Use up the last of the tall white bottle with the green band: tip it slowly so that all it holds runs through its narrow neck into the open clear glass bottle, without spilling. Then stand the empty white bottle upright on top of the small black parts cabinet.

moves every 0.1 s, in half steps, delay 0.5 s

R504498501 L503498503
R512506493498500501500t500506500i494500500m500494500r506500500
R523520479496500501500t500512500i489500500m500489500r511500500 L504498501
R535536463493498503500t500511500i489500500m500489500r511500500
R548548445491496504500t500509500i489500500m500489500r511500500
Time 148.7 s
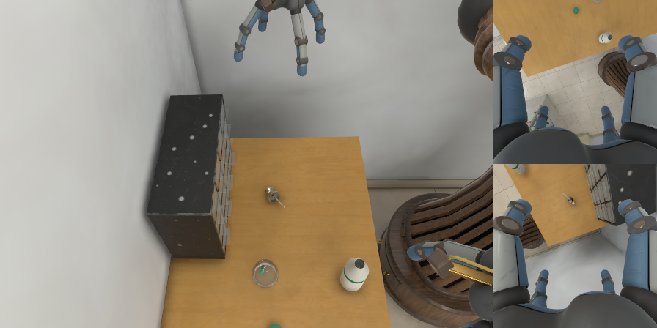C556 R511652441494599485461512591195t500390679i609500679m500609679r391500679e594601519 L566642278487599505459490591195t500610679i610500679m500390679r390500679e590590376

R558554437489498504500t500506500i489500500m500489500r511500500e496534516
R558556436487498503500t500505500i489500500m500489500r511500500e497532514
R558556436487496503500t500505500i489500500m500489500r511500500
R558558436487496503500t500507500i489500500m500489500r511500500
R556560437487498503500t500508500i489500500m500489500r511500500
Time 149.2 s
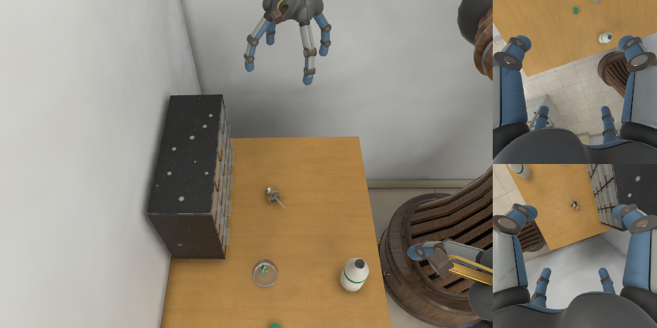C556 R516658434492598481460514591176t500402679i598500679m500598679r402500679e594603522 L566641278487599505459490591195t500610679i610500679m500390679r390500679e590590376

R556560437487498503500t500508500i489500500m500489500r511500500e490542498
R558558437487496503500t500508500i489500500m500489500r511500500e491540496
R558558436486496505500t500509500i489500500m500489500r511500500e490542491
R556560437486496505500t500509500i495500500m500495500r505500500e490548491
R554560437485496503500t500509500i495500500m500495500r505500500e489550487
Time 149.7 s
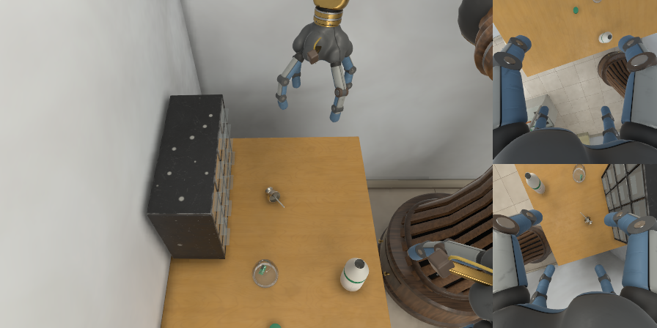C556 R532675415489595470457522588150t500412679i581500679m500581679r419500679e593612526 L566641278487599505459490591195t500610679i610500679m500390679r390500679e590590376

R552562436485498505500t500509500i496500500m500496500r504500500e488556483
R551564438485498505500t500500499i497500499m500497499r503500499e490558483
R549566440483496504500t500507499i486500498m500486498r514500498
R545570441480496506500t500503500i499500500m500499500r501500500
R538572441478496507500t500505500
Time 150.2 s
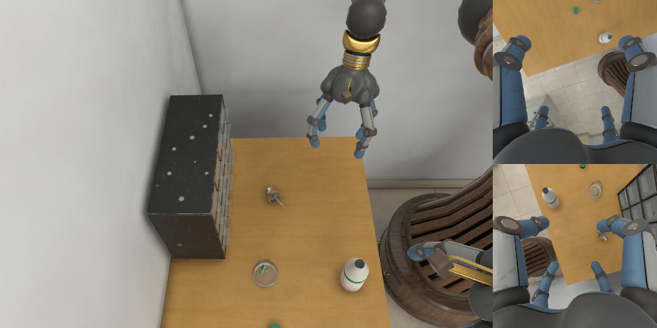C556 R547692397487590459454531583123t500426679i568500679m500568679r432500679e591622524 L566642278487599505459490591195t500610679i610500679m500390679r390500679e590590376

R532580444475498509500t500502500e505598489
R522584448473498510500t500502500e514610493
R513588454469496511500e527630500
R501592459467496511500e538640503
R494592464465498510500e548636499
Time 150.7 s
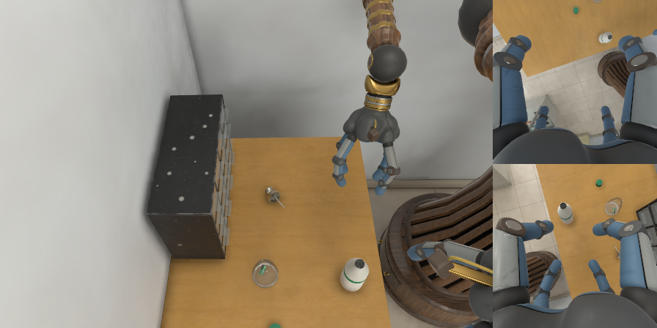C556 R559711378485582445450542576106t500434679i560500678m500560678r440500678e588638520 L566641278487599505459490591195t500610679i610500679m500390679r390500679e590590376

R494578472471498510500e550618497
R496556483479498510500e545596494
R496532493486500505500e530560495
R498512500e513524497
Re500502498
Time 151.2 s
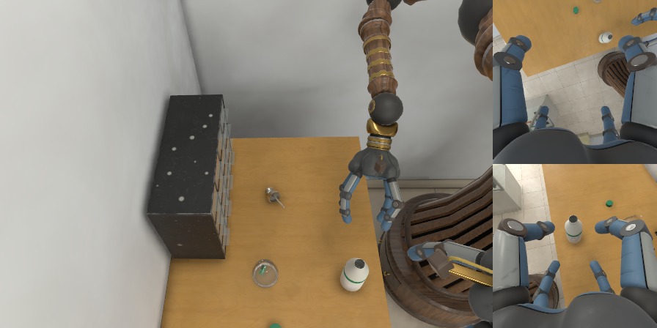C556 R563734363481562424443556560107t500436679i564500679m500563679r437500679e593670518 L566642278487599505459490591195t500610679i610500679m500390679r390500679e589590376

hold
hold
hold
hold
R503496503
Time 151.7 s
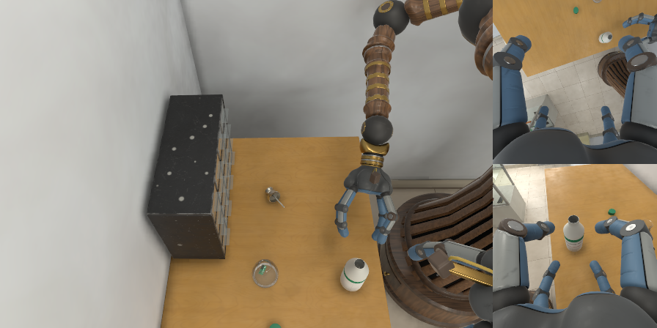C556 R562744359480550416440562551107t500436679i564500679m500563679r437500679e603691517 L566641278487599505459490591195t500610679i610500679m500390679r390500679e590590376

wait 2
R504500501500502502500
R506510493493506503500
R506524483486510505500e547574482
R506538473482514508500e564594472
R506544464479516510500e577604459
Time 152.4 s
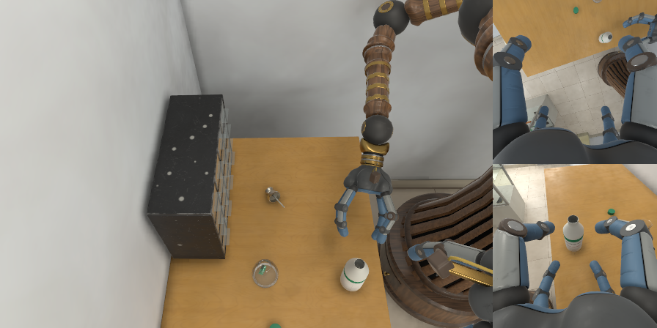C556 R562744359480550416440562551107t500436679i564500679m500563679r437500679e603692517 L566642278487599505459490591195t500610679i610500679m500390679r390500679e590590376

R503544460479516510500e582602447
R501542459480514508500e580588441
R497536462484510507500e564566439
R491530467488508506500e542542444
R488524471493504504500e519522453
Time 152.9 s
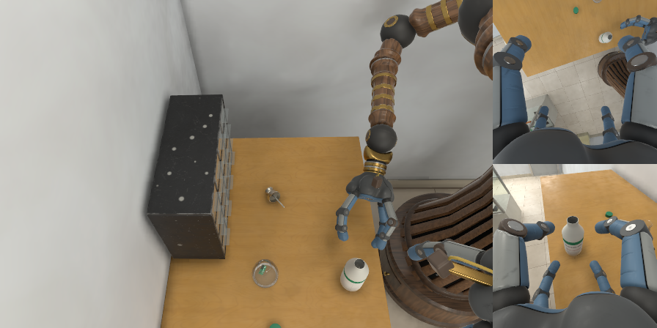C556 R562749355472542414441564550107t500436679i564500679m500563679r437500679e613706514 L566641278487599505459490591195t500610679i610500679m500390679r390500679e589590376

R489518475493502503500t500502500i498500500m500498500r502500500e505510460
R492510482t500505500i495500500m500495500r505500500
R496506489498502501500r505500500
R501506496t500505500i495500500m500495500r505500500
R502506500500500502500i495500499m500495499r505500499
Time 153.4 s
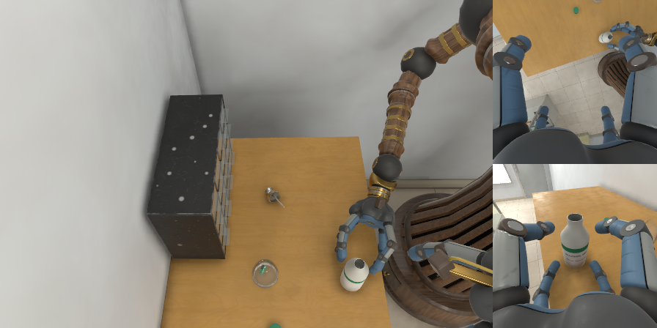C556 R560759343461526412442568545107t500436679i564500679m500563679r437500679e631726500 L566642278487599505459490591195t500610679i610500679m500390679r390500679e589590376

Rt500501500i499500500m500499500r501500500
Rt500501500i499500500m500499500r501500500
Rt500502500i499500500m500499500r501500500
Rt500505500i495500500m500495500r505500500
Rt500505500
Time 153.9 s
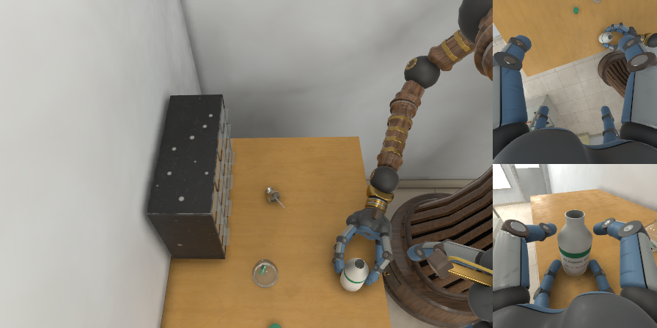C556 R558763338460523411442569544098t500441679i559500679m500559679r441500679e632728493 L566642278487599505459490591195t500610679i610500679m500390679r390500679e589590376

Rt500505500i495500500m500495500r505500500
Rt500502499i497500499m500498499r503500499
Rt500504498i493500498m500493498r507500498
Rt500508498i488500497m500488497r511500497
Rt500508498r511501497
Ri490499497
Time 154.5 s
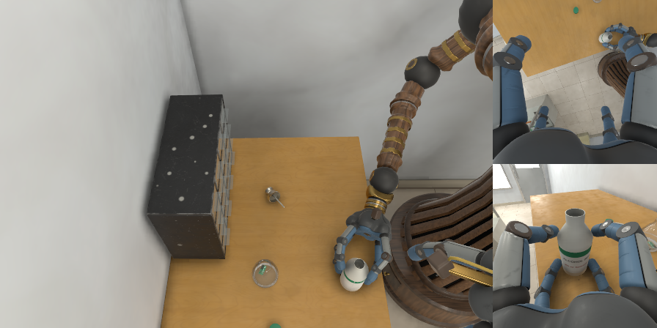C556 R558764338460522411442569543089t500446679i555500679m500555679r445500679e632728493 L566642278487599505459490591195t500610679i610500679m500390679r390500679e589590376

Ri490498498m498490498
hold
Ri491497498r509502498
hold
hold
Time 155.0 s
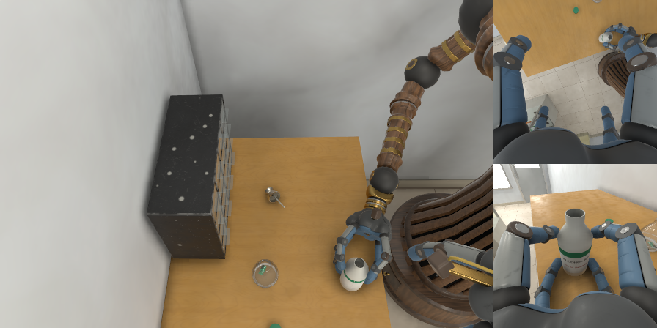C556 R558764338460523411442569543084t500448678i552501678m501552678r448499678e632728493 L566642278487599505459490591195t500610679i610500679m500390679r390500679e589590376

R499488504
R495474505504502499500
R488452507510506500500
R481432512514508501500
R464426520520510501500e471480499
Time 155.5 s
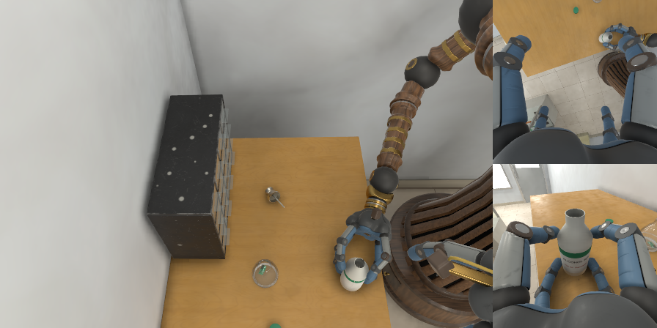C556 R558764338460523411442569543083t500448678i552501678m501551678r449499678e632728493 L566642278487599505459490591195t500610679i610500679m500390679r390500679e589590376

R448432529527514500500i491496498m497491498r509503498e451466497
R438448537531516499500e444458493
R433464542533516499500e441454488
R428474543533516501500e440448486
R428480545531518501500e441444482
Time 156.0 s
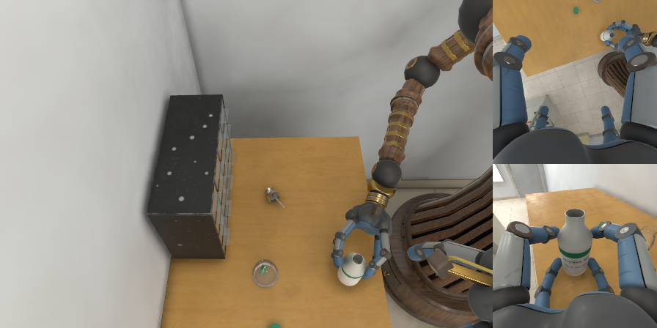C556 R555754340457529414443565550083t500448678i551501678m501551678r449499678e632728494 L566642278487599505459490591195t500610679i610500679m500390679r390500679e589590376

R428484543531518499500e441442478
R428490543533516499500i491495497m497491497r509504497e443440470
R431492539533516499500e449440465
R436494536533518501500e453438456
R442498528533518501500e457440445
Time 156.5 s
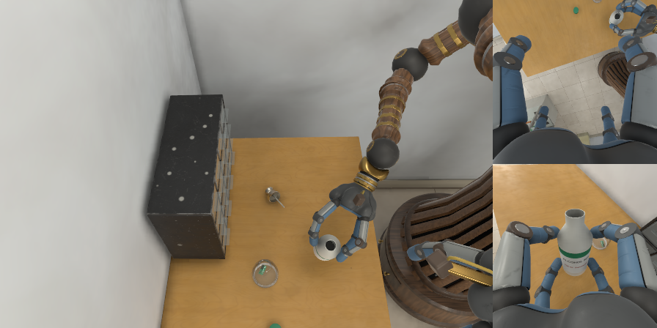C556 R536743350446551433452547574084t500448678i551501678m501551678r449499678e618717492 L566642278487599505459490591195t500610679i610500679m500390679r390500679e589590376

R448502521533516499500e464442434
R457508508533516499500e472446419
R466514496533516499500e480448403
R477524482533516499500e492452383
R488528473533516501500t500507498i491494498m496491498r509504498e508454368
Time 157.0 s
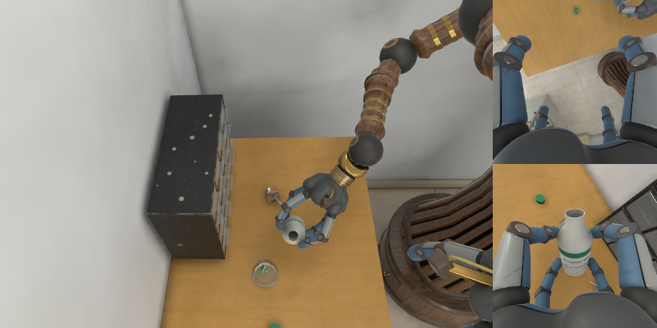C556 R516741362437567461466521592083t500448678i551500678m501551678r449499678e603701484 L566642278487599505459490591195t500610679i610500679m500390679r390500679e589590376

R496524474526514502500
R500516482516510502500
R501508494508504500500
L503496507
R503498505500500500500
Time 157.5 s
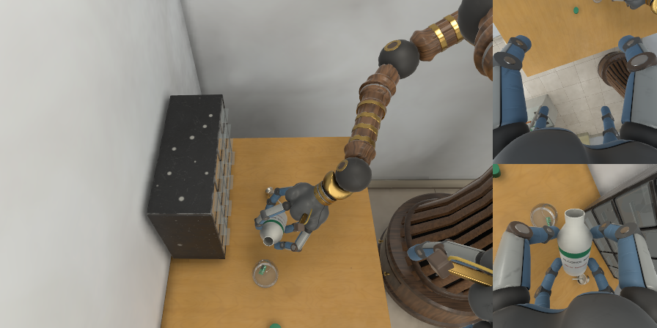C556 R503745364434575494481491598083t500448678i551500678m501551678r449499678e597687462 L566642278487599505459490591195t500610679i610500679m500390679r390500679e590590376

hold
hold
R501498502504496499500
R499500506509490498500
R496502509511486496500m495491498
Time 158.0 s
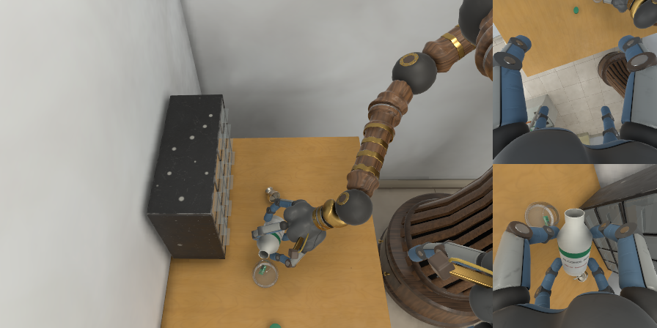C556 R502749360434574510488477597084t500448678i551500678m501551678r449499678e600681443 L566642278487599505459490591195t500610679i610500679m500390679r390500679e590590377

R493506513515482495500
R491510512518478494500
R491512510518476494500
R489508510518476494500
R488504507518476494500
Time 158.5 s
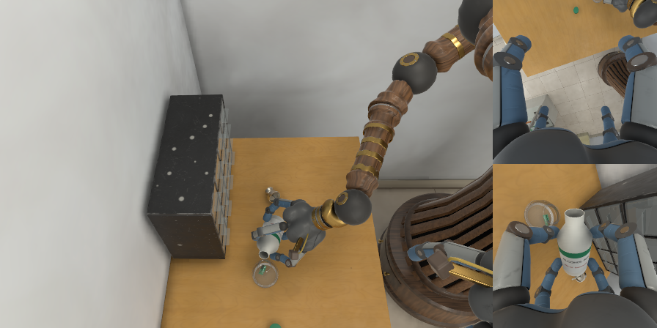C556 R501750360434575510484474595084t500448678i551500678m501551678r449499678e600681443 L566642278487599505459490591195t500610679i610500679m500390679r390500679e590590376

R486500507519476496500
R488498507519476498500
R488498506519478498500
R489496504518480500500
R491494502516482502500
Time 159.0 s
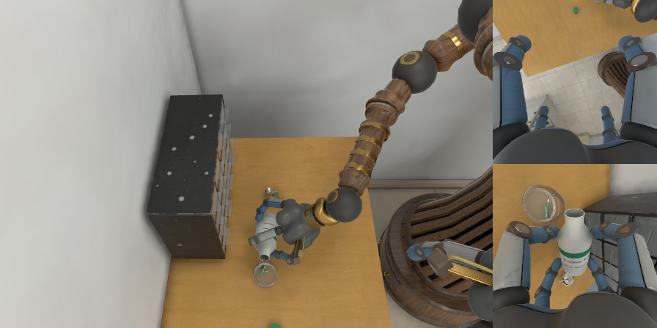C556 R498753362437577509464460584084t500448678i551500678m500551678r448499678e600679442 L566642278487599505459490591195t500610679i610500679m500390679r390500679e590590377

R493492503512484501500
R495492503510488500500
R499494504506492499500
R503496503504496501500
hold
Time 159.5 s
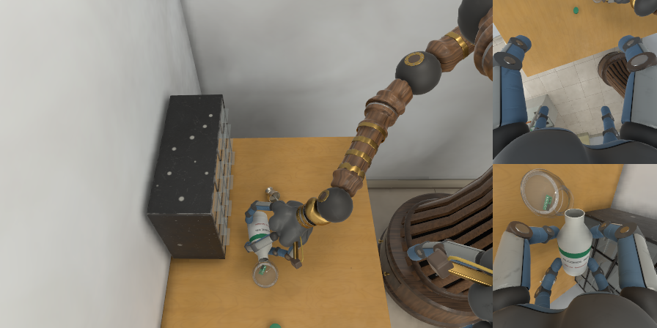C556 R493754363436576510446447565084t500448678i551500678m500551678r448499678e600676438 L566642278487599505459490591195t500610679i610500679m500390679r390500679e590590377

hold
hold
hold
Ri492494498m494491498r509505498
R507496506
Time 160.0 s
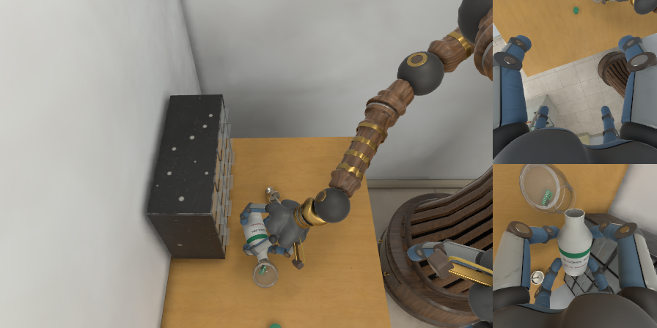C556 R491753363435575510440441554084t500448678i551500678m500551678r448499678e601675436 L566642278487599505459490591195t500610679i610500679m500390679r390500679e590590377

hold
hold
hold
hold
hold
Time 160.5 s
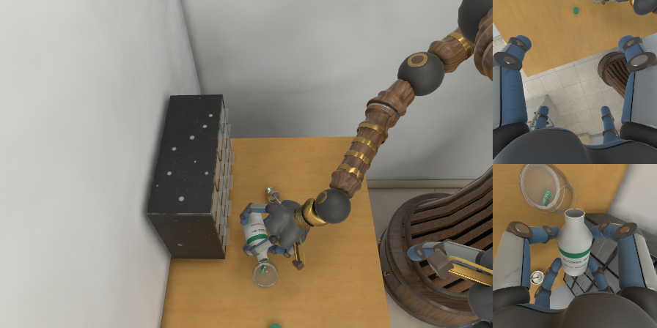C556 R491753363435575510440441554084t500448678i551500678m500551678r448499678e601675436 L566642278487599505459490591195t500610679i610500679m500390679r390500679e590590377

hold
hold
R505496503500498500500
hold
hold
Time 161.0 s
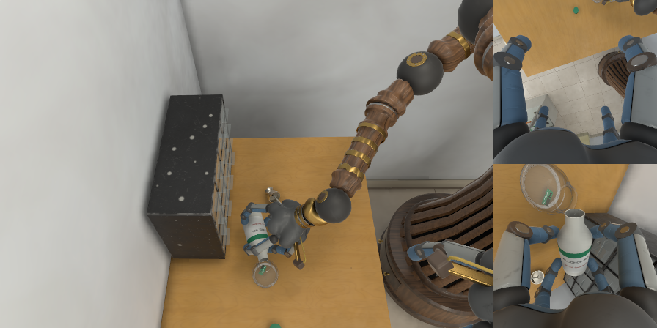C556 R492753363435575510440441554084t500448678i551500678m500551678r448499678e601675437 L566642278487599505459490591195t500610679i610500679m500390679r390500679e590590377

hold
hold
hold
hold
hold
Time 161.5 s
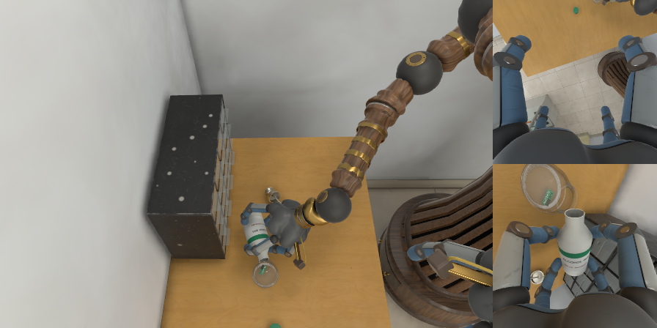C556 R492753363435575510440441554084t500448678i551500678m500551678r448499678e600675437 L566642278487599505459490591195t500610679i610500679m500390679r390500679e590590377

hold
R501496502502498500500
R500494500504496501500t500508498r510506497
R500492498505494503500
R502492499507492504500
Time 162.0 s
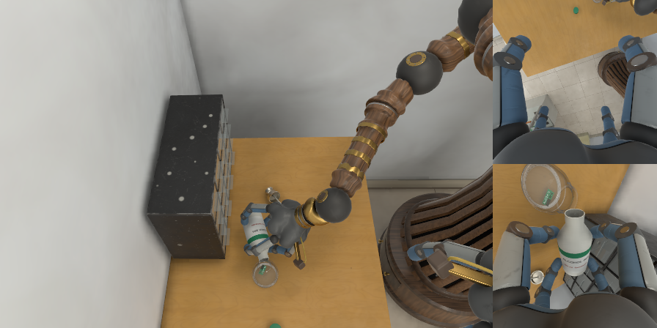C556 R492753363435575510440441554084t500448678i551500678m500551678r448499678e600675437 L566642278487599505459490591195t500610679i610500679m500390679r390500679e590590377

R502494499505492503500
R502494500505494503500
R501494502505496503500
R502494500504496501500
R502494500504496501500
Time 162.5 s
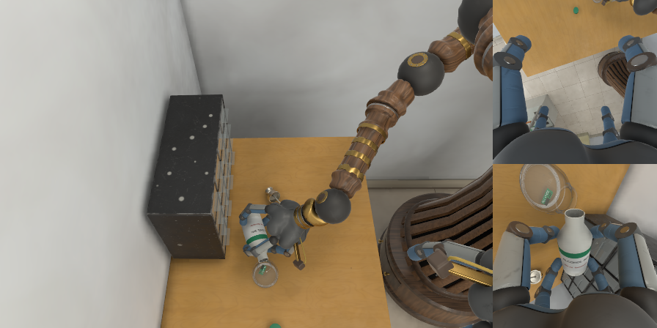C556 R491753362434574510439439550084t500448678i551500678m500551678r448499678e601675436 L566642278487599505459490591195t500610679i610500679m500390679r390500679e590590377

R503494503503496503500
R503494503503496503500
R503494505
R503494503502498500500
R501494502503496503500
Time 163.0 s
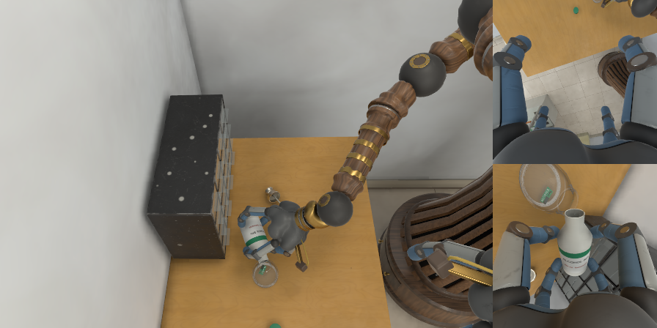C556 R490752361432572510438435544084t500448678i551500678m500551678r448499678e602675434 L566642278487599505459490591195t500610679i610500679m500390679r390500679e590590377

R502494500503496503500
R503494503504496501500
R503494503504496501500
R504494501503498503500
R504494501503498503500
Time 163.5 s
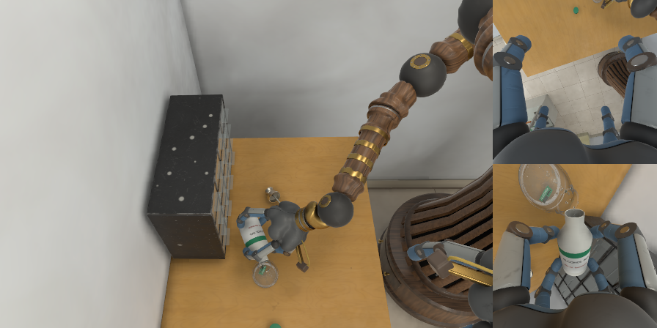C556 R490751361430571510437433540084t500448678i551500678m500551678r448499678e602674434 L566642278487599505459490591195t500610679i610500679m500390679r390500679e590590377

R504492501503496503500i489500497m500489497r511501497
R503492503504496501500
R503494503504496501500
R504494501503496503500
R504494501503496503500e506492481
